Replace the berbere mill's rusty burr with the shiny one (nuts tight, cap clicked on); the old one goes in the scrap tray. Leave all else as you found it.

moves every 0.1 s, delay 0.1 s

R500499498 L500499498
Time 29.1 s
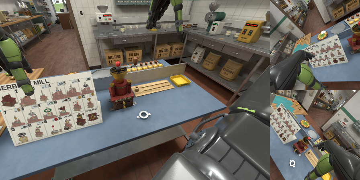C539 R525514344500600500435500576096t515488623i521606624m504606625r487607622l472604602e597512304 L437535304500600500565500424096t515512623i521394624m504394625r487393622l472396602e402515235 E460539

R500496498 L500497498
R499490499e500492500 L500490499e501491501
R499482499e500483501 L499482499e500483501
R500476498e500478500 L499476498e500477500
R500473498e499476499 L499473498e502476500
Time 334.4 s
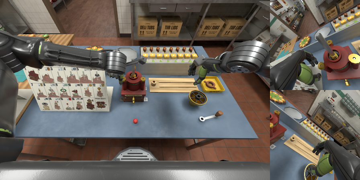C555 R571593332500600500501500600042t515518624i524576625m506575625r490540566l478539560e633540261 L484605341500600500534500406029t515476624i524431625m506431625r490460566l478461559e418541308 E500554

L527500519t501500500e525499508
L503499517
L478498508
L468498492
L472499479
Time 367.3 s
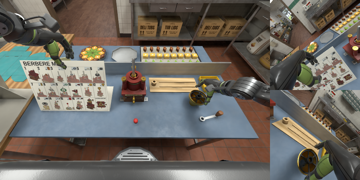C554 R595625331500600500501500600096t514488622i523602625m507606625r490540566l479539559e637551247 L437567333500600500500500400043t515482624i524425626m506424625r490460566l478461559e376535264 E500554

R499518499500499500500
R500510499
hold
R500500498t501500501i501503499
hold
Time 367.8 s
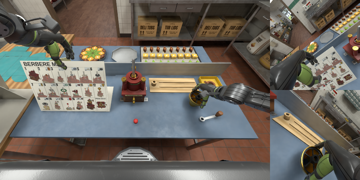C555 R595634331500600500500500600096t514488622i523604625m507606625r490540566l479539559e636552250 L437568333500600500500500400043t515482624i524425626m506424625r490460566l478461559e376535264 E500554

Rt501503501i500501500m500498500
Rt500510502m500495500
R500499500500501499500t500505501m500495500
R500500500t500504501m500495500
R500499499500500500500t500509502i500493502m500497501
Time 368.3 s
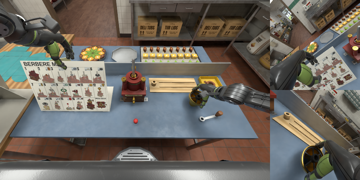C555 R595634331500600500501500600096t515491623i524607624m506603625r490540566l479539559e636553251 L437568333500600500500500400043t515482624i524425626m506424625r490460566l478461559e376535264 E500554

R500499499t500519503i500489503m500493501r500501498l500500498
Rt500529503i499486504m500488501r500500497
Rt500529503m500487501l501500497
Ri499486504r500500497
Rr500500497l501501497
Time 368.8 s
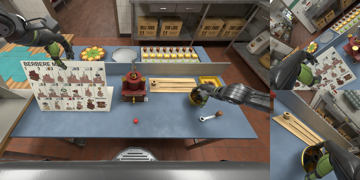C554 R595634331500600500501500600096t515492624i524605625m506602625r491540563l479539557e636553251 L437568333500600500500500400043t515482624i524425626m506424625r490460566l478461559e376535264 E500554

Rt502528503
Rr499500497l500500498
R500495499l500500498
R500488499r500501497l500500498
R499478500
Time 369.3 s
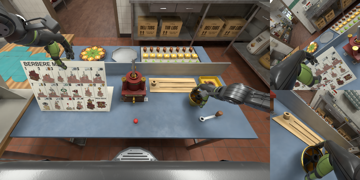C555 R595634331500600500501500600096t515492624i524605625m506602626r490540559l479540554e636552250 L437568333500600500500500400043t515482624i524425626m506424625r490460566l478461559e376535264 E500554

R497468499r500501498l500501498
R491460501
R483455503
R475454504r499501499l500501499
R470456505
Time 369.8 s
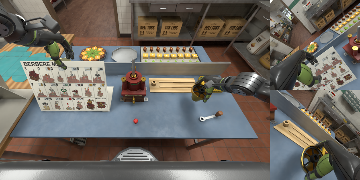C554 R592617332500600500501500600096t515492624i524605625m506602626r490541557l478541551e636550248 L437568333499600500500500400043t515482624i524425626m506424625r490460566l478461559e376535264 E500554

R467458506
R465460506i498486503r500502499e492486529
R464462506e489481532
R463462507
R462463506
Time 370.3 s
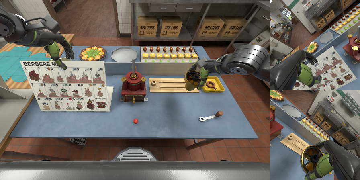C555 R574595335501600500501500600096t516492624i524604625m506602626r490543556l478542551e633544261 L437568333499600500500500400043t515482624i524425626m506424625r490460566l478461559e376535264 E500554

R462464507501500501500
R461465507
R461465507
R460466507
R460467507
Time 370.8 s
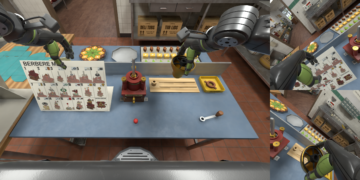C555 R553576340500600500501500600096t516492624i523604625m506602626r490543555l478542551e622532279 L437567333499600500500500400043t515482624i524425626m506424625r490460566l478461559e376535264 E500554

R459468507e467475527
R459469507501500500500e464474524
R459469507e463477521
R458471507t500527502e461480519
R457472507e459481517
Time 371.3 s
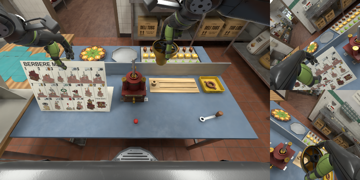C555 R531560344500600501501499600096t516492624i523604625m506602626r490543555l478542551e604520293 L437568333500600500500500400043t515482624i524425626m506424625r490460566l478461559e376535264 E500554

R456475507e457483515
R456483508501500501500e457488514
R456494508e457493513
R468508506
R485521502
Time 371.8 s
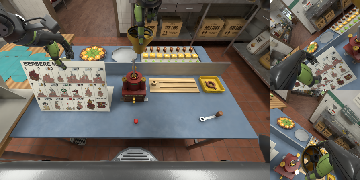C555 R507550349500600501501499600095t516493624i523604625m506602626r490543555l478542551e580512301 L437568333500600500500500400043t515482624i524425626m506424625r490460566l478461559e376535264 E500554

R498520500
hold
R503500498t499527502i500486503
R501498498
hold
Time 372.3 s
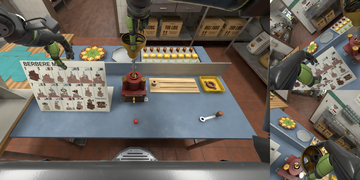C555 R502557350499600501501499600095t515493624i523604625m506602626r490543555l478542550e577515304 L437568333500600500500500400043t515482624i524425626m506424625r490460566l478461559e376535264 E500554

R500505499500500498500
R501516499499500496500
R501525499499500496500
R501528498
R501530498e500512505
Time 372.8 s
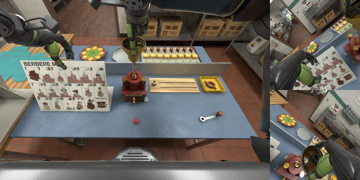C555 R502564350504600500501500600095t514493624i524604625m507603626r490543555l478542550e576517305 L437568333500600500500500400043t515482624i524425626m506424625r490460566l478461559e376535264 E500554

R502530499e501512505
R501521499
R501508498t502527502m500487500
hold
hold
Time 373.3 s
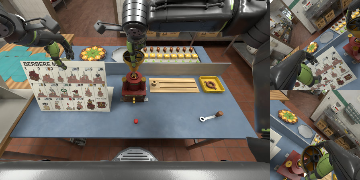C555 R502577350504600500501500600095t514493624i524604625m507603626r490543555l478542550e576522307 L437568333500600500500500400043t515482624i524425626m506424625r490460566l478461559e376535263 E500554

hold
hold
hold
R502498500
hold
hold
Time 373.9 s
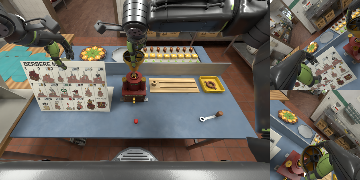C555 R503577350504600500501500600095t515493624i524604625m507603625r490543555l478542550e576522307 L437568333500600500500500400043t515482624i524425626m506424625r490460566l478461559e376535264 E500554

R502499498
R502500498
R502502498499499501500
R501502498
R501502498
R501503499
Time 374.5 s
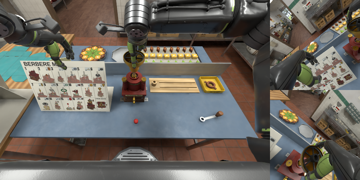C555 R503578350503600499500501600095t515493624i524604625m507603625r490543555l478542550e577523308 L437568333500600500500500400043t515482624i524425626m506424625r490460566l478461559e376535264 E500554

R501503499
R501504499
R501507498
R501510498
R501511499
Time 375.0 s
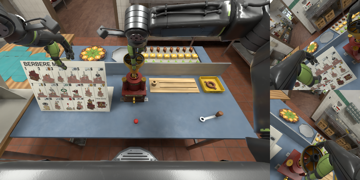C555 R503581350503600499500501600095t515493624i524604625m507603625r490543555l478542550e577525308 L437568333500600500500500400043t515482624i524425626m506424625r490460566l478461559e376535264 E500554

R501510499
R501508499
R501504499i498486504
hold
hold
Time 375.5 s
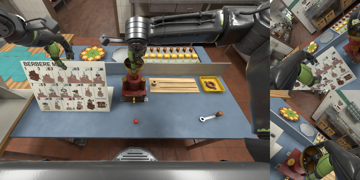C555 R503587350503600499500501600095t515493624i524605624m507603625r490543555l478542550e577528309 L437568333500600500500500400043t515482624i524425626m506424625r490460566l478461559e376535264 E500554

hold
R502499499501500502500
R503500499502500504500
hold
R502501499
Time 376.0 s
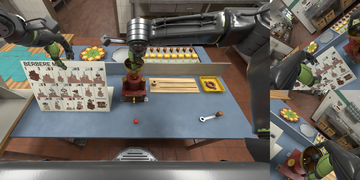C555 R503587350501600501500499600096t515492624i524605625m506602625r490543555l478542550e579529309 L437568333500600500500500400043t515482624i524425626m506424625r490460566l478461559e376535264 E500554

R501502499
R500501500
R500499499
hold
hold
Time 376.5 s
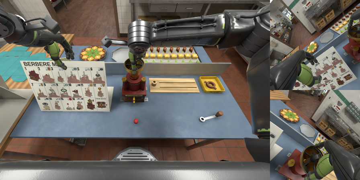C555 R503588350500600501500499600096t515492624i524605625m506602625r490543555l478542550e579529309 L437568333500600500500500400043t515482624i524425626m506424625r490460566l478461559e376535264 E500554

R501499498
hold
R502499498
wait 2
R502499499
R501500500
R501500499
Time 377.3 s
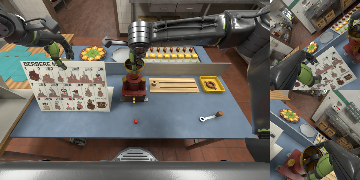C555 R503588350500600501500499600096t515492624i524605625m506602625r490543555l478542550e579529309 L437568333500600500500500400043t515482624i524425626m506424625r490460566l478461559e376535264 E500554

R501501498
R501502498
Re498499500
R501503498
hold
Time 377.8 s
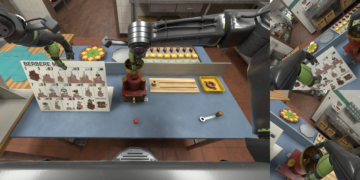C555 R503588350500600501500499600096t515492624i524605625m506602625r490543555l478542550e579529309 L437568333500600500500500400043t515482624i524425626m506424625r490460566l478461559e376535264 E500554

hold
hold
R502499499
R501496499
R501495499
hold
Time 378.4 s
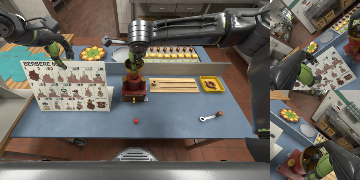C555 R503588350500600501500499600096t515492624i524605625m506602625r490543555l478542550e579529309 L437568333500600500500500400043t515482624i524425626m506424625r490460566l478461559e376535264 E500554

hold
hold
R501498499501501503500
R501498499501501505500
R502499499t500528503m501488501
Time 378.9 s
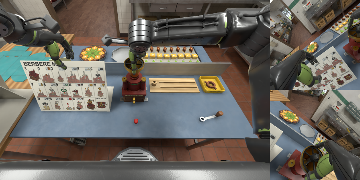C555 R503587350497600502501498600096t515492624i524605625m506602625r490543555l478542550e579529309 L437568333500600500500500400043t515482624i524425626m506424625r490460566l478461559e376535264 E500554

R502500499500500502500
R501500499
hold
R500499499
hold
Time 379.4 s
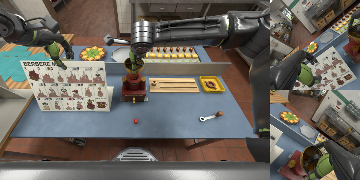C555 R503588350495600502501498600096t515492624i524605625m506602626r490543555l478542550e581530309 L437568333500600500500500400043t515482624i524425626m506424625r490460566l478461559e376535264 E500554

R501499498
hold
R502499498
R502499498
R502499498
R502499499
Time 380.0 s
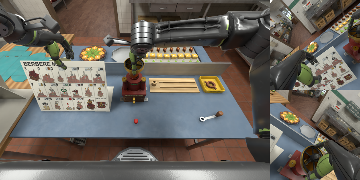C555 R503588350495600502501498600096t515492624i524605625m506602626r490543555l478542550e581530309 L437568333500600500500500400043t515482624i524425626m506424625r490460566l478461559e376535264 E500554

R502499500
R501499500
R500499500
hold
R500500499t502529503i498486503
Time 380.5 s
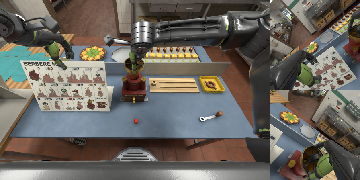C555 R503588350495600502501498600096t515492624i524604625m506602626r490543555l478542550e581530309 L437568333500600500500500400043t515482624i524425626m506424625r490460566l478461559e376535264 E500554

R501501498
R502502498
R502503498
hold
hold
R501499499
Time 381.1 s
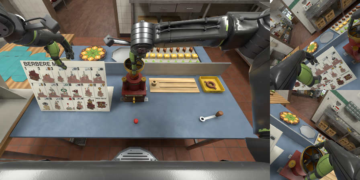C555 R503588350495600503501497600096t515491624i524605625m506601626r490543555l478542550e581530309 L437568333500600500500500400043t515482624i524425626m506424625r490460566l478461559e376535264 E500554

R501496499
R501495499
hold
hold
hold
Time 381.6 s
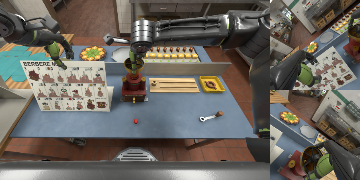C555 R503587350495600502501498600096t515491624i524604625m506601626r490543555l478542550e581530308 L437568333500600500500500400043t515482624i524425626m506424625r490460566l478461559e376535263 E500554

R501498498500500498500
R500498499500500497500
hold
R501499499
R502500499
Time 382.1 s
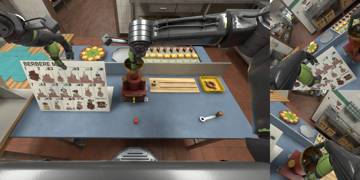C555 R503587350498600502501498600096t515491624i524604625m506601626r490543555l478542550e579529309 L437568333500600500500500400043t515482624i524425626m506424625r490460566l478461559e376535264 E500554

R502500500
R500499500
R499499498
R500499497
R501499497
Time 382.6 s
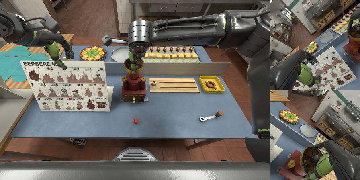C555 R502588350498600502501498600096t515491624i524604625m506601626r490543555l478542550e579530309 L437568333500600500500500400043t515482624i524425626m506424625r490460566l478461559e376535264 E500554

R502498497
R503498498e500496499
R503499498
R503499499t503530503i498487503m501490500
R502499500
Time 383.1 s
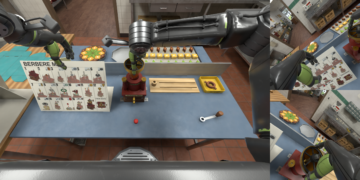C555 R503588350498600502501498600096t515491624i524604625m506601626r490543555l478542550e579529309 L437568333500600500500500400043t515482624i524425626m506424625r490460566l478461559e376535263 E500554

R501499500
R500499500
R499499499
Rt500530503
R500498498
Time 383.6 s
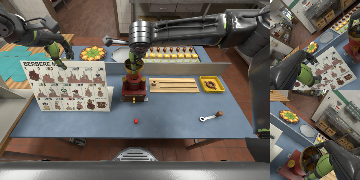C555 R503588350498600501501499600096t516491624i523604625m506601626r490543555l478542550e579529309 L437568333500600500500500400043t515482624i524425626m506424625r490460566l478461559e376535264 E500554

R501499498
R502500498
hold
R502500499
hold
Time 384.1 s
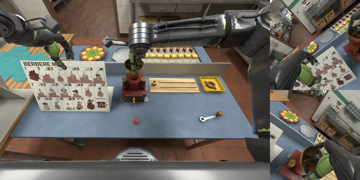C555 R503589350498600502501498600096t516491624i523604625m506601626r490543555l478542550e579529309 L437568333500600500500500400043t515482624i524425626m506424625r490460566l478461559e376535264 E500554

hold
hold
R501499498
R501501498
R502502498
R501502499
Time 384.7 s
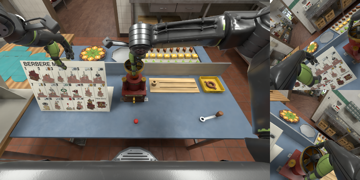C555 R503589350498600502501498600096t516491624i523604625m506601626r490543555l478542550e579530309 L437568333500600500500500400043t515482624i524425626m506424625r490460566l478461559e376535264 E500554

R501501499
R501500498
Rt500531503i499488503
hold
hold
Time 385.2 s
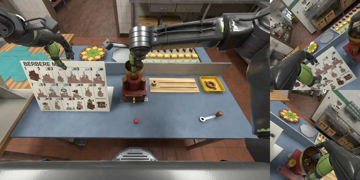C555 R503591350498600502501498600096t515491624i524604625m506601626r490543555l478542550e579530309 L437568333500600500500500400043t515482624i524425626m506424625r490460566l478461559e376535263 E500554

R501499499
R501500499501500500500t500523503i499491503m501493500
Rt500508502i500497501m500498500
Rt500499500i500501500m500501500
Rt500497499i500502499m500503500
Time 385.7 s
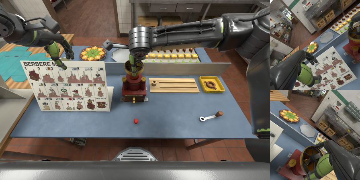C555 R503591350498600503501497600096t515490623i524604625m506602626r490543555l478542550e579531309 L437568333500600500500500400043t515482624i524425626m506424625r490460566l478461559e376535264 E500554

hold
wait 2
Rt501500500
R502499498
Ri500502499
Ri499503499
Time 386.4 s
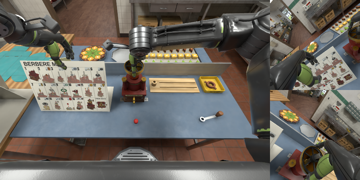C555 R503591350498600503501497600096t515487622i524605625m506604626r490543555l478542550e579531309 L437568333500600500500500400043t515482624i524425626m506424625r490460566l478461559e376535264 E500554

hold
hold
hold
Rt499499500i501499500m500501500r500499502l500499501
Rt499500500r500498506l501498505
Rm500501499r500498505l500498504
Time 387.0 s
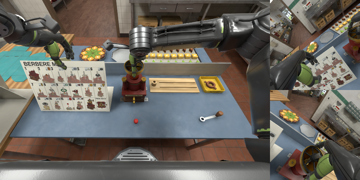C555 R503591350498600503501497600096t515486622i524606624m506605626r490543556l478541551e579531309 L437568333500600500500500400043t515482624i524425626m506424625r490460566l478461559e376535264 E500554

Rm500501499r500498507l501499506
R501498499
R501496499t501502501m500501500r500499504l501500504
R501493499r500500502
R501489499
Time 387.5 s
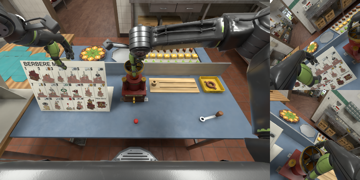C555 R503590350498600503501497600096t515487623i524606624m506606625r490540565l479539558e579530309 L437568333500600500500500400043t515482624i524425626m506424625r490460566l478461559e376535264 E500554

R501485499
R501482499
R501481498
R501487498
hold
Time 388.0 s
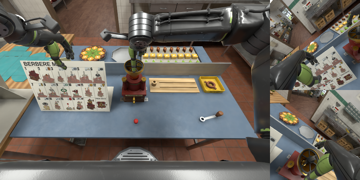C555 R503582350498600503501497600096t516488623i524606624m506606625r490540565l479539559e580527308 L437568333500600500500500400043t515482624i524425626m506424625r490460566l478461559e376535264 E500554

hold
Rr500500501
hold
hold
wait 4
R518497495500497500500t499511501i500484501m500489500e519497493
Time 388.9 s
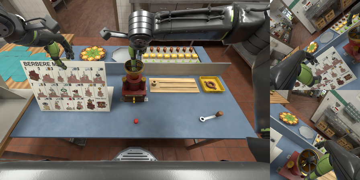C555 R503582350498600503501497600096t516488623i524606624m506606625r490540566l479539559e580527308 L437568333500600500500500400043t515482624i524425626m506424625r490460566l478461559e376535264 E500554

R536495490500494500500t499512501i500483501m500488500e539497485
R548501486500491500500t500513501i500485501m500488500
R551510484500490500500i500487500m500488500
R550517482499489500500t500504500i500487500m500488500
R548520482499488499500t500503500i500495500m500488500
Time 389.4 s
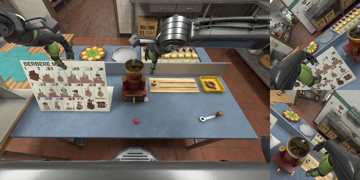C555 R523584344497600502487497599069t515503625i524584625m506590625r490540566l479539559e600528300 L437567333500600500499500400043t515482624i524425626m506424625r490460566l478461559e376535264 E500554

R547522482500488499500t500506499i500496500m500490500e546518462
R546522481500488500500t500510499m500495500e543517457
R545523479500487500500t500510500m500497500
R545525479500486499500t500503500i499497500m500497500r500500499
R544526479499486499500t500508500i499494500m500493499r500500498l500500499
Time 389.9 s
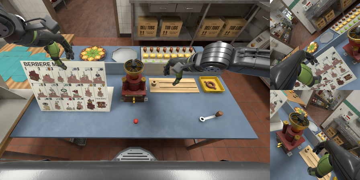C555 R548597334498600502463498593049t515514624i524578625m506578625r490540566l479539559e625539277 L437568333500600500500500400043t515482624i524425626m506424625r490460566l478461559e376535264 E500554

R543526479499486499500t500503500i500499500m500498500r500500499l500499500
R542528478500486499500t501512499i500496500m500496499r500500498l500500499
R541529478500486499500t500499500i500503500m500504500r500500501l500500501
R541529478500487499500
R540530478500487499500
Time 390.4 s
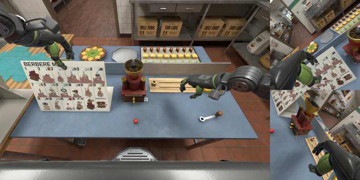C555 R571612322499600500440499580039t516520624i523575625m506575625r490540565l479539559e636549250 L437568333500600500500500400043t515482624i524425626m506424625r490460566l478461559e376535264 E500554

R539531477500487499500
R537532477500488499500
R536533477500488499500
R534535477500489499500
R529536480500491499500
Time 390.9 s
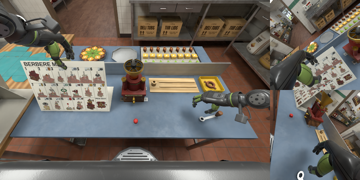C554 R591630310499600500424499565046t515517624i523577625m506578625r490540566l478539560e637551234 L437568333500600500500500400043t515482624i524425626m506424625r490460566l478461559e376535264 E500554

R522534484500492499500
R512521491
R504506497
hold
hold
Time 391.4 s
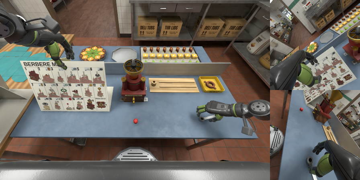C555 R599642305499600500419500558046t515517624i523577625m506578625r490540566l478539560e637552234 L437568333500600500500500400043t515482624i524425626m506424625r490460566l478461559e376535264 E500554

hold
hold
R498498500
R497498500
hold
hold
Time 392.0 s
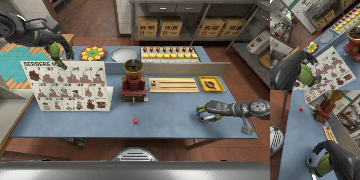C554 R599642305500600500419500558046t515517624i523577625m506578625r490540566l478539560e637552234 L437568333500600500500500400043t515482624i524425626m506424625r490460566l478461559e376535264 E500554

hold
R501508499501498500500t500505500i500495500m500496500
R502517499501496499500
R501519500500497499500t500505500m500496500
R500516499t500504500i500496500m500496500
